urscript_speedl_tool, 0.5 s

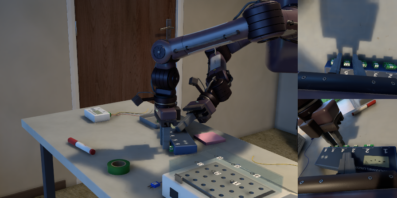R 101 429 1203, -69 46 -56, -46 31 83, 0. L 49 452 1124, 0 100 0, -17 0 99, 25. Camera 474, 0 27 96, 100 0 0

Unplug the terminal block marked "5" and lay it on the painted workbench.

speedl(in_tool([0.000, 0.000, 0.000, 0.00, 0.00, 0.00]), a=5) # right
rq_move(255) # right
speedl(in_tool([0.002, -0.001, -0.001, 0.00, 0.00, 0.00]), a=5) # left
rq_move(255) # left
